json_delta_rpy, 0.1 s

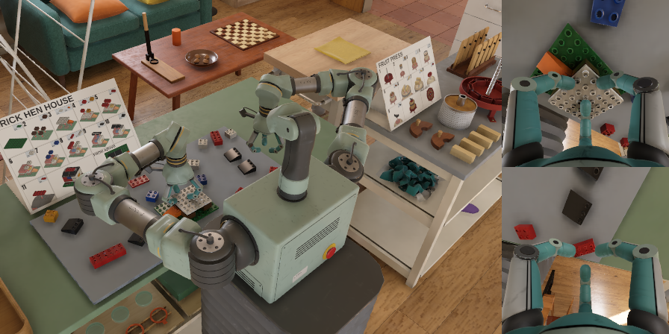R 403 -314 951, 0 0 -100, -22 -98 0, 32, tips 0 -24 133, 21 12 133, -21 12 132. L 450 6 890, -2 -2 -100, 96 -28 -1, 38, tips 0 26 133, 22 -13 132, -26 -14 133. Base. Camera -456 632 1965, 53 -54 -65, -68 -73 6

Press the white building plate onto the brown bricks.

{"left": {"position": {"x": 0.4, "y": -0.3, "z": -0.5}, "grip": 0.17}}
